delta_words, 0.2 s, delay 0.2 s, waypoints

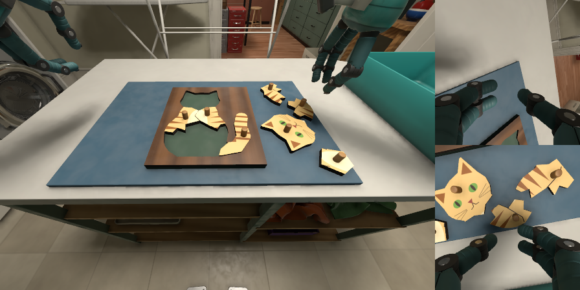R 229 146 300, -3 100 3, 12 -2 99, 26, tips 0 -22 145, 12 21 147, -12 21 147. L -287 98 314, -1 80 60, 30 -57 76, 26, tips 0 22 146, 12 -21 147, -12 -21 147. Base. Head 0 50. Camera 240, 0 77 64, 100 0 0

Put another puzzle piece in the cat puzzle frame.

R left 6 down 12 away 14 tipnear 1 ccw 2 tipright 3 open 1t500499500i500500500m500500500 L right 1 down 1 near 1 tipaway 0 open 1t500500500i500500500m500499500 B500500500
